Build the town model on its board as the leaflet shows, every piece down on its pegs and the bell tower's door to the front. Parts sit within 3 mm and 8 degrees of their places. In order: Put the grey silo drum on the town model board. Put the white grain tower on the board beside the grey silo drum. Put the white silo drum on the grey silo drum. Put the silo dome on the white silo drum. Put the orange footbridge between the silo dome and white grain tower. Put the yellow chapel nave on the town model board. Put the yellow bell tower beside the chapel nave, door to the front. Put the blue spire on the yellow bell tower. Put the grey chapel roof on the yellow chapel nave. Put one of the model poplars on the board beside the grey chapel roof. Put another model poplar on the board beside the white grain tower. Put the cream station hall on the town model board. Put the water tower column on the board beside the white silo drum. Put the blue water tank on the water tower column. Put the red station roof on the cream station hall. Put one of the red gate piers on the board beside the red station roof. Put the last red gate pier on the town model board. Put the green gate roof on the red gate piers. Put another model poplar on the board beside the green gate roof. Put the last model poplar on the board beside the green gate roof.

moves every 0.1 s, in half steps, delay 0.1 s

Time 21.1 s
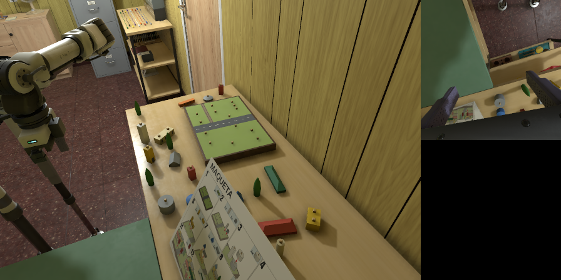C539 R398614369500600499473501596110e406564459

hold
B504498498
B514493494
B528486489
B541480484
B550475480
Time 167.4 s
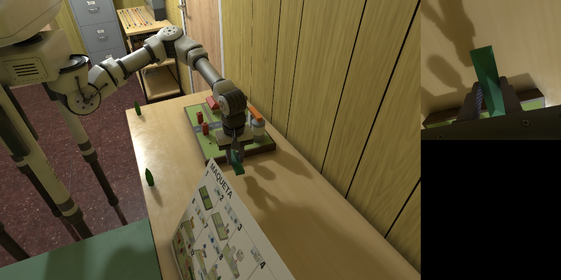C539 R503660418502600500403502477029e453579494

R413460598
R426460608500496502500
R441460618
R453462623500496502500
R468466629e377500551
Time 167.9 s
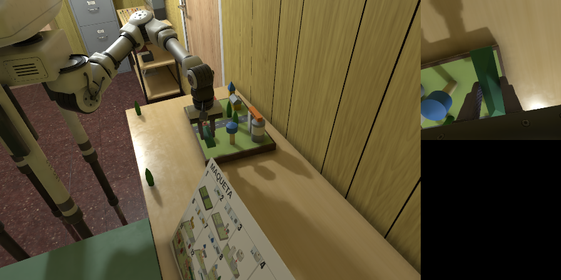C539 R483650445502600499403502475029e422571513

R478474630e388504539
R489488622502498500500e412508525
R495502602502498500500
R500522564
R502534531
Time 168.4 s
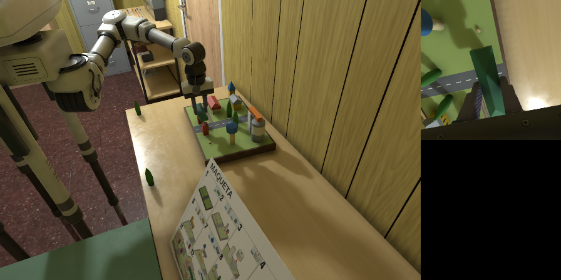C539 R479646472501600500404501473029e403573520

R501526508
R502510502500500500500
R500500500
hold
hold
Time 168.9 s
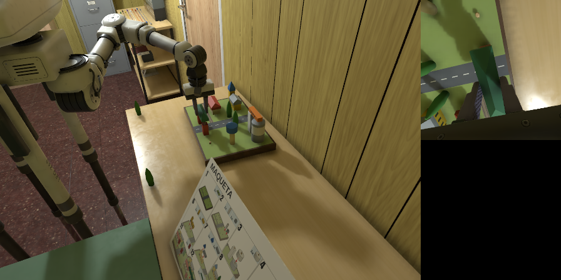C539 R479651476501600500404501473029e402576521

hold
R500506498
R500512498500498502500
R500516498
R500514500
R500512500
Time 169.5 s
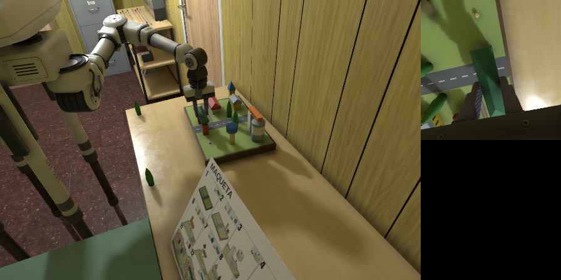C539 R479654476500600500404500472029e403577521

R500510500
R500512500
R500512500
R500508500
hold
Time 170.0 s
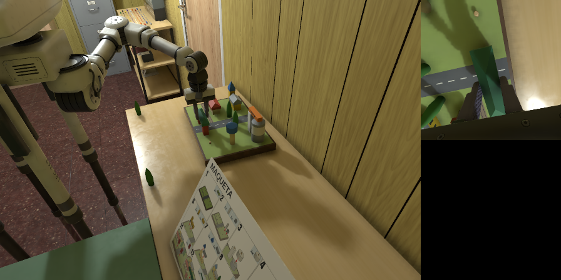C539 R479656476500600500404500472029e403578521

hold
R500504500500500500515
hold
hold
hold
hold
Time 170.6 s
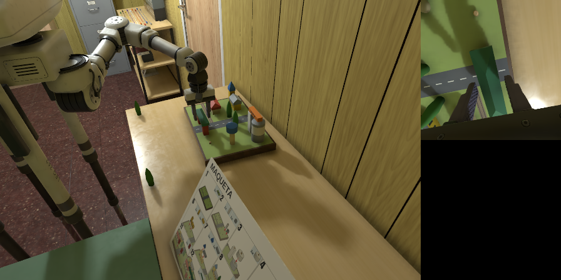C539 R479656476500600500404500472044e404578521

hold
R500492500
R500478500
R498460500
R498442500
R500438500
R502448500
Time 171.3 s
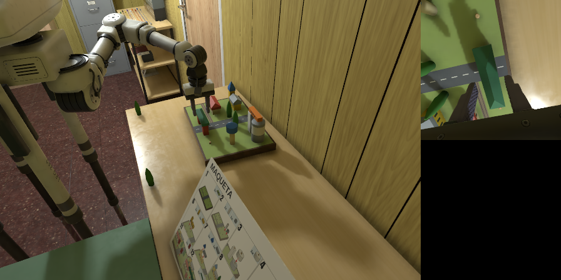C539 R479647476501600500404501472044e401573520

R500468500
R500486500
hold
hold
hold
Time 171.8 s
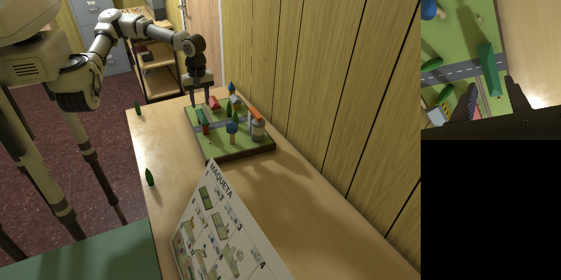C539 R479641476500600500404500472044e401571519

B496500500
B487502500
B474504500
B460506501
B448507501
B440508501
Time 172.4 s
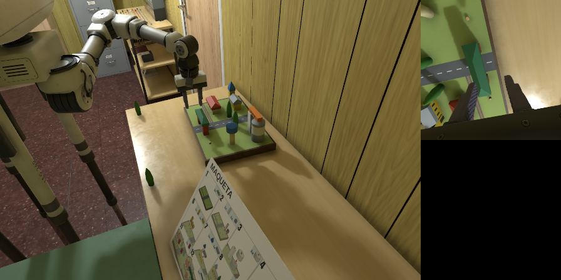C539 R467642476500600500404500472044e386571519

B436508501
B435509501
B438509501
B443508500
B452506500
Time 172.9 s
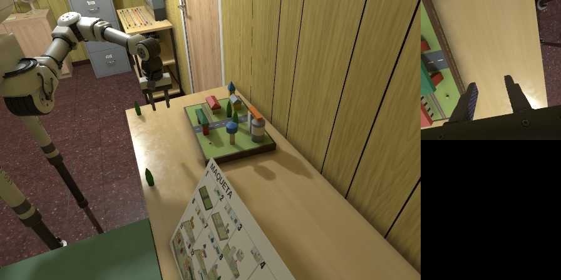C539 R434641476500600500404500472044e353571519

B464505500
B478503501
B491501501
hold
hold
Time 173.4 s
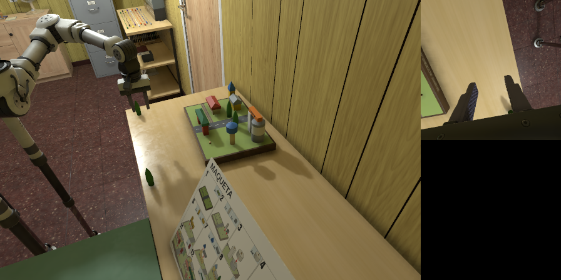C539 R420641475501600500404501471044e342571518

hold
hold
hold
hold
R492502515
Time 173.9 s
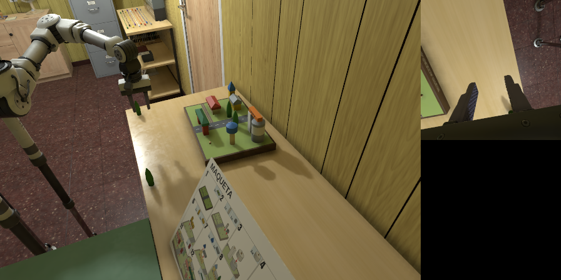C539 R421641475500600500404500471044e342571518

R483506536
R472512563
R463514584
R455516601500502500500
R452516607
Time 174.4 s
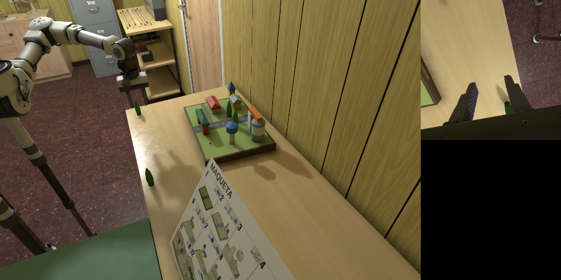C539 R414644490500600500404500471044e332573520

R451518611
R452518609
R454520603500502500500
R460522592
R472526563
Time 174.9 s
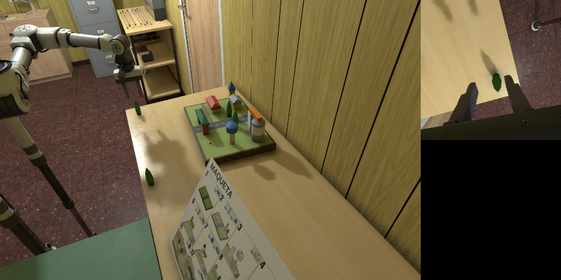C539 R402648517501600500404501473044e313579520

R483528536
R494518515
hold
hold
R500500498
